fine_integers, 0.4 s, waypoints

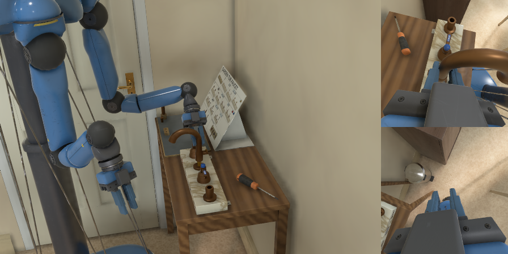R 330 -426 271, 29 -24 -93, -64 -77 0, 24. L 474 117 171, 22 -64 -74, -95 -32 -1, 24. Base. Camera 654 -1325 1009, -13 88 -47, 99 12 -6
33043,-42561,27066,27818,-10097,5446,2373,47356,11665,17090,21037,-15177,8241,2407,0,0,0

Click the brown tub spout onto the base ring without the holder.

33050,-42598,27053,27819,-10097,5448,2374,47296,11899,16540,21017,-15124,8215,19,-5,1,-2
